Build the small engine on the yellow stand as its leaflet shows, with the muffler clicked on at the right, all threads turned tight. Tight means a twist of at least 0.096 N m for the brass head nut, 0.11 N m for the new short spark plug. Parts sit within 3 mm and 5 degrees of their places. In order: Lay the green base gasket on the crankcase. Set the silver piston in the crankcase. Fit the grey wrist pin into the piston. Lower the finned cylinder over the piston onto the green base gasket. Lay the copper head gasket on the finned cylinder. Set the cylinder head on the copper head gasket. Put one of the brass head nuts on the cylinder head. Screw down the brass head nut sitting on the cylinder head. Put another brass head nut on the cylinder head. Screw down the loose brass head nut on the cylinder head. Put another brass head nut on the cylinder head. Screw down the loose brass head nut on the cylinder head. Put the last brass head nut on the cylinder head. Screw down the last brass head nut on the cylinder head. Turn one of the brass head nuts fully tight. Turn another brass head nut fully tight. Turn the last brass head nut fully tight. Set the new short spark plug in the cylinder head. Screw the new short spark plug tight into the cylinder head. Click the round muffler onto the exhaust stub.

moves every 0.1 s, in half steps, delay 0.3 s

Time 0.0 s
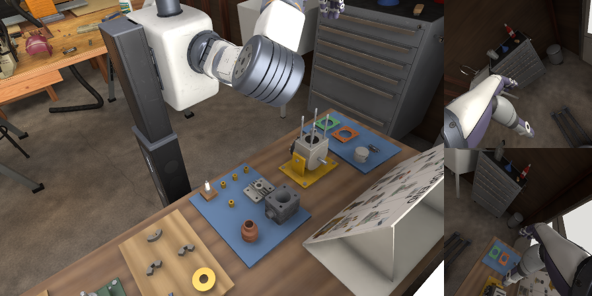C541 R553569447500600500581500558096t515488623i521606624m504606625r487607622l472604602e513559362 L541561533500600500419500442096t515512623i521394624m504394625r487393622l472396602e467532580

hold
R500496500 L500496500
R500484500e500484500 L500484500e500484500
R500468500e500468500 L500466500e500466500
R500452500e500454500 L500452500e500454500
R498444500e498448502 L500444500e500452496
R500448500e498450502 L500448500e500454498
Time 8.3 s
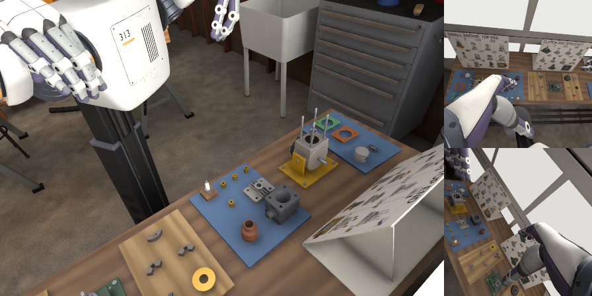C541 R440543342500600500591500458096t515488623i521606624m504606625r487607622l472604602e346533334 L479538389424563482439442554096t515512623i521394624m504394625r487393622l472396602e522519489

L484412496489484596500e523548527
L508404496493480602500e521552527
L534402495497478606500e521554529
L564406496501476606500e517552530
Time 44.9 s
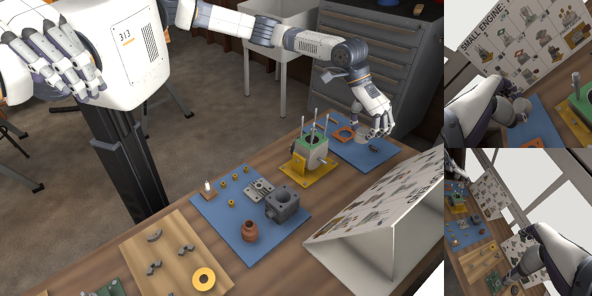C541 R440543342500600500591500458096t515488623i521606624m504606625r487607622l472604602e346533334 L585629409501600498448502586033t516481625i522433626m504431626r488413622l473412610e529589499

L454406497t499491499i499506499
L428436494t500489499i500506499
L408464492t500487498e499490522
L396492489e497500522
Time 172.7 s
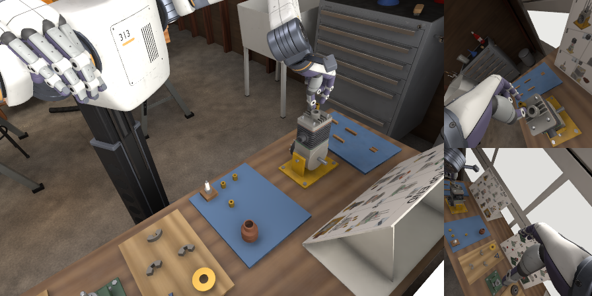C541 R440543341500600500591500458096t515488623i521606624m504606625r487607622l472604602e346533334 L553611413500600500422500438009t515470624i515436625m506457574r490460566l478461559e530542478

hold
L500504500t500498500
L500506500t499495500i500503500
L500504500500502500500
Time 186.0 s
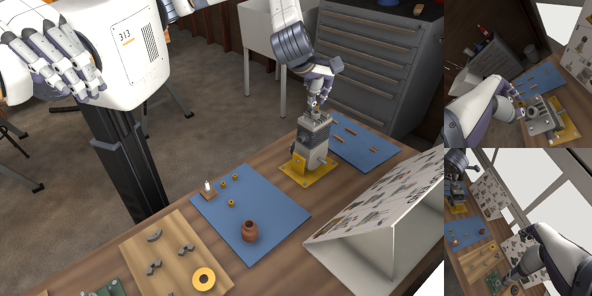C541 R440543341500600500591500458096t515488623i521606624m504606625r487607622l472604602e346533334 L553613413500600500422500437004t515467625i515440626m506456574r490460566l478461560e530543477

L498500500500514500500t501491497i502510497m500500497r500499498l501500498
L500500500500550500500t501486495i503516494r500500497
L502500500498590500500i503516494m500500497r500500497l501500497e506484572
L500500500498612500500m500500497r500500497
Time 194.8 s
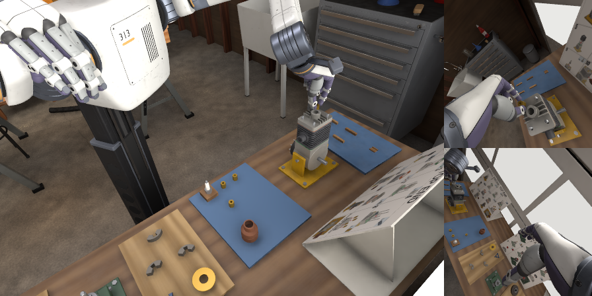C541 R440543341500600500591500458096t515488623i521606624m504606625r487607622l472604602e346533334 L553613413500600500421500439001t516465624i516440626m506457574r490460565l479461559e530544478

L500500500498590500500m500500497r500500497
L500500500498598500500t504474489m500500497r500500497l500500498e504488586
L500500500500598500500t505474488m500500497r500500497l500500498
L500500500500598500500
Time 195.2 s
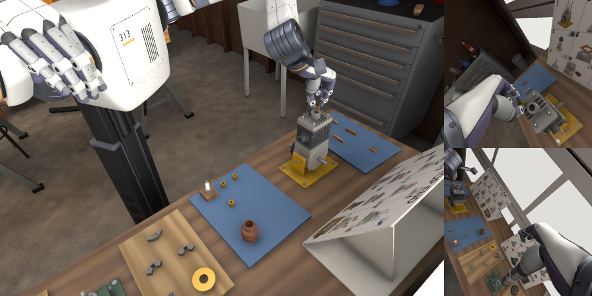C541 R440543341500600500591500458096t515488623i521606624m504606625r487607622l472604602e346533334 L553613413500600500401500484000t514464624i517442625m506457569r490460561l479461555e531542487

L500500500498580500500i504526487m500500497r500499498l500499498
L502500500498558500500e497508550
L502500498500540500500m500500497r500499498l500499498
L500498498500536500500
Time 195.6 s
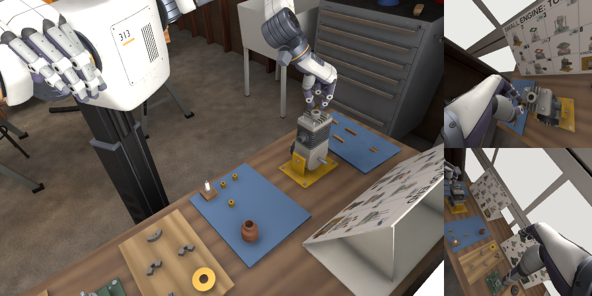C541 R440543342500600500591500458096t515488623i521606624m504606625r487607622l472604602e346533334 L553613413500600500408500540000t515465624i517442625m506456566r490460559l479460553e531542504

L500500500500534502500
L500500500498534502500t505473489m500499499r499499499l500499499
L500498500498534500500e496500518
L500498498500536500500
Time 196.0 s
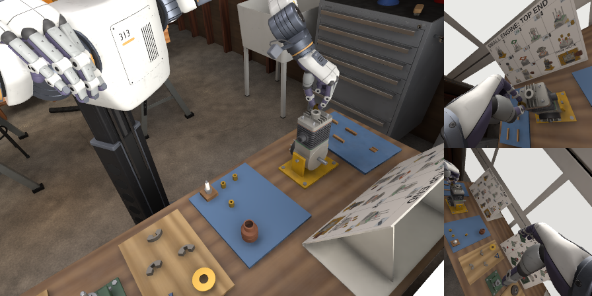C541 R440543341500600500591500458096t515488623i521606624m504606625r487607622l472604602e346533334 L553613413500600501424499566001t515465624i517443625m507456563r491459557l479459551e530543510

L500500498500536500500t505473488i504525488m500499500r500498500
L500500498500534500500
L500498500500524500500
L500498500500512500500
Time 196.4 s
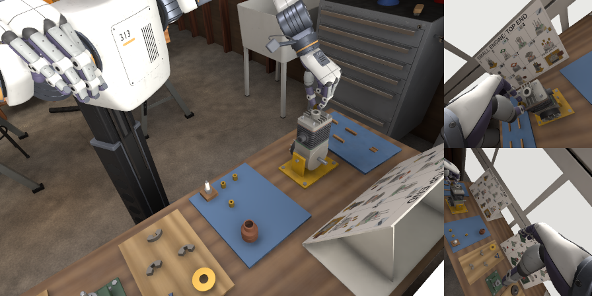C541 R440543342500600500591500458096t515488623i521606624m504606625r487607622l472604602e346533334 L553613413500600500441500581001t515465624i517443625m507455563r490458556l478459551e530544513

hold
L500498498
Lt504475490i504523490
L500498498500496500500t502488496i502511496
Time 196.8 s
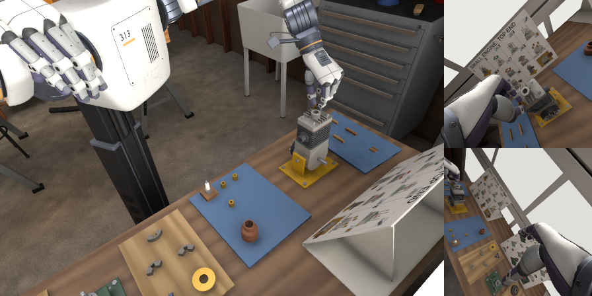C541 R440543342500600500591500458096t515488623i521606624m504606625r487607622l472604602e346533334 L553613413500600500450500587002t516465624i516443625m507455563r490457556l478459551e530545514

L500498500500490500500t500501500i500499500
L500496500500486500500t500503500i499498500
L500492500500486500500t500504500i499496500
L500492500500490500500
Lm500501502r500501501l500501501
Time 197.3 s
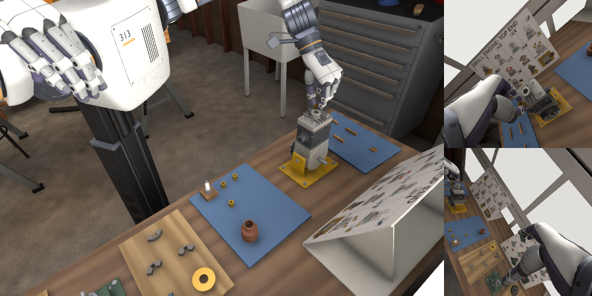C541 R440543341500600500591500458096t515488623i521606624m504606625r487607622l472604602e346533334 L553612413500600500444500583006t515468624i516440625m507455563r490457556l478459551e530544514

Li500498500m500499504r500500503
Lm500500505r500502506l500502505
Lm500501503r500501503
Lm500503505r500503504
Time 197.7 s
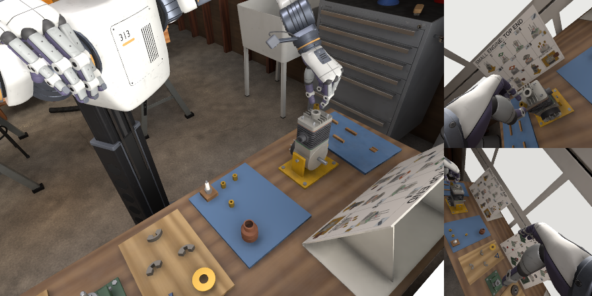C541 R440543342500600500591500458096t515488623i521606624m504606625r487607622l472604602e346533334 L553611413500600500441500581009t515470624i516437625m507455566r490457558l478460552e530544514

Lm500501505r500501505l501500504
L498500502m499500505l501500504
Lr500500502l501500502
L500500502l500500501
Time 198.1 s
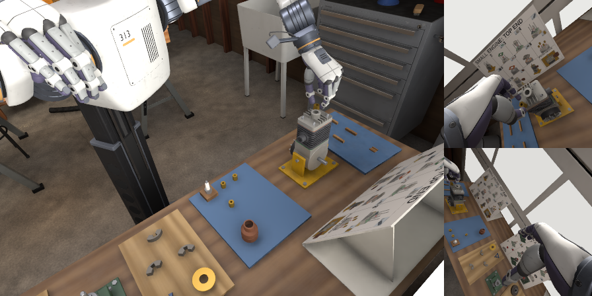C541 R440543341500600500591500458096t515488623i521606624m504606625r487607622l472604602e346533334 L553611413500600500442500581009t515470624i516436625m507457572r490460565l478461558e530544514

Lm500500501
Li499500500
L500502500500498500500
L500504500500494500500
L500506500500482500500e500490492
L500500500502456500500
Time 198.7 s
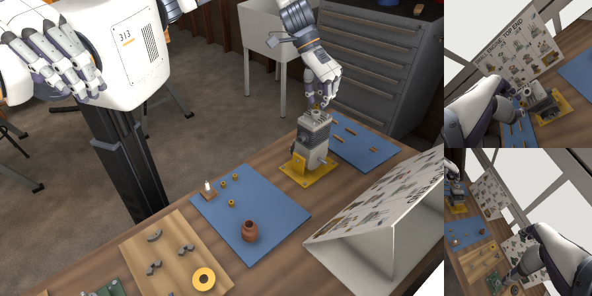C541 R440543341500600500591500458096t515488623i521606624m504606625r487607622l472604602e346533334 L553612414500600500441500581009t515470624i515436625m506457574r490460566l478461559e529544514

L500494498502430500500
L500492498500416500500
L500496498500414500500e506486434
L500504498500414500500
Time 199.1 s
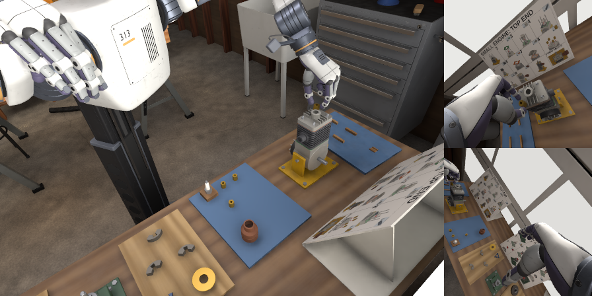C541 R440543342500600500591500458096t515488623i521606624m504606625r487607622l472604602e346533334 L553611414500600500416499555009t515470624i515436625m506457574r490460566l478461559e530541509

L500506498502424498500
L500506500502454500500
hold
hold
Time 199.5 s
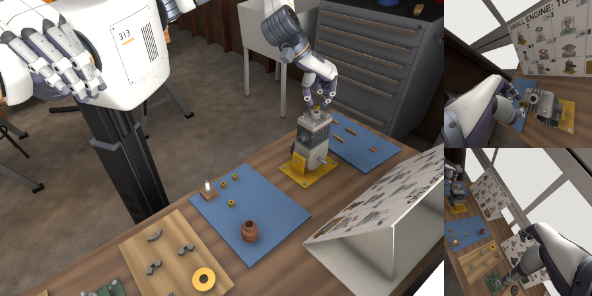C541 R440543341500600500591500458096t515488623i521606624m504606625r487607622l472604602e346533334 L553612413500600500400500507009t515470624i515436625m506457574r490460566l478461559e531540496

hold
hold
hold
L500502498
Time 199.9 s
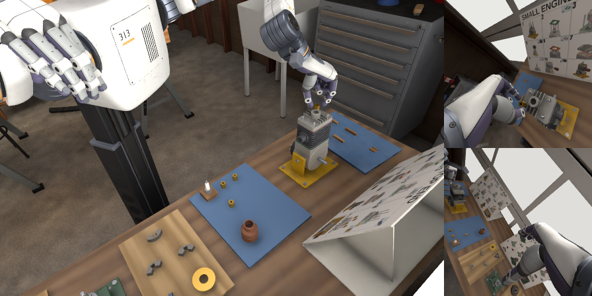C541 R440543342500600500591500458096t515488623i521606624m504606625r487607622l472604602e346533334 L553612414499600500400499500009t515470624i515436625m506457574r490460566l478461559e531540494

hold
hold
hold
L500502500t500496500i501505500
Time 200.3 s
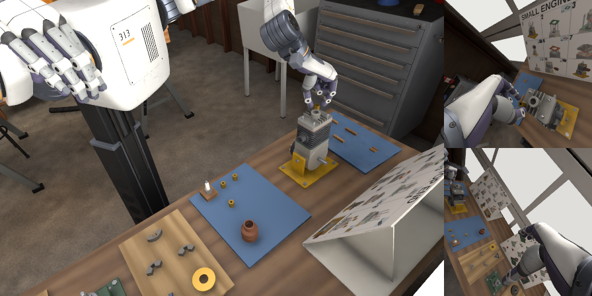C541 R440543342500600500591500458096t515488623i521606624m504606625r487607622l472604602e346533334 L553612413499600500400499500009t515470624i515436625m506457574r490460566l478461559e531540494

L500504498500502498500e498494498
Lt500496500i501506500
L500500500500502500500t499499500i500505500
L500500500500506500500t500495499i500506498
L500500500500514500500t501485495i502516494m500500497r500499498l501500498
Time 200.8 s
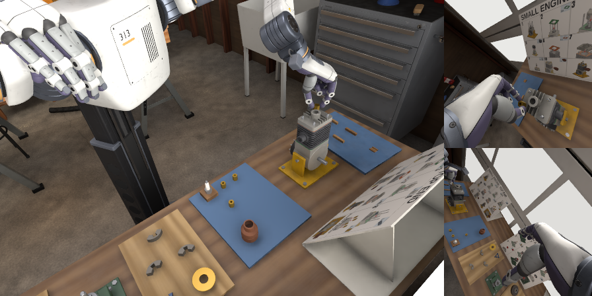C541 R440543341500600500591500458096t515488623i521606624m504606625r487607622l472604602e346533334 L553613413500600500400500501004t515467624i516440626m506457574r490460566l478461559e531540493

L500500502500546500500t503475490i505524488r500500497
L500500500500576502500t503473488i505526487m500500497r500500497l501500497e498506568
L500498502500572500500t503473488i505527487m500500497r500500497
L500498502498552500500m500500497r500500497l501500498
